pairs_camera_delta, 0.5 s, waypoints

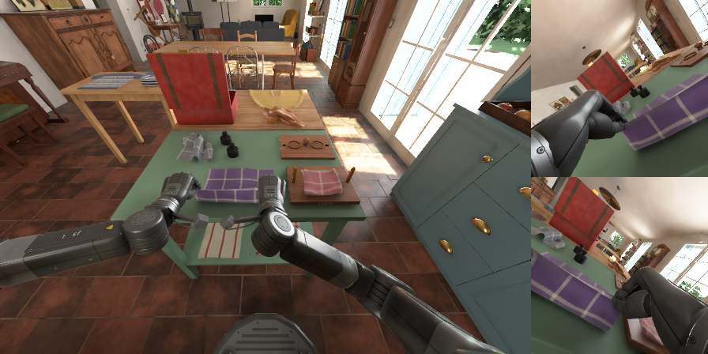R -1 43 577, -1 15 99, 1 -99 15, 0, tips 15 41 125, 20 49 125, 4 51 126, -13 47 121, -28 49 109. L -224 37 575, 1 14 99, -1 99 -14, 0, tips 12 -44 125, 21 -51 126, 4 -52 126, -13 -47 122, -28 -48 109. Base. Head 0 40. Camera 528, 0 -70 -71

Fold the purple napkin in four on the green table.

R: position x=+3 y=-55 z=+38 rotation rx=-21.6 ry=+0.2 rz=+0.8 thumb thumb_x=+2 thumb_y=+18 thumb_z=-7 index index_x=-1 index_y=-10 index_z=-4 middle middle_x=+1 middle_y=-7 middle_z=-3 ring ring_x=+0 ring_y=+0 ring_z=+0 little little_x=+0 little_y=+1 little_z=+0 | L: position x=+3 y=-58 z=+40 rotation rx=-21.6 ry=+0.1 rz=+0.9 thumb thumb_x=+5 thumb_y=-17 thumb_z=-7 index index_x=-1 index_y=+12 index_z=-5 middle middle_x=+1 middle_y=+6 middle_z=-2 ring ring_x=+0 ring_y=+0 ring_z=+0 little little_x=+0 little_y=-1 little_z=+0 | base forward=+0 left=+0 turn_left=+0.0
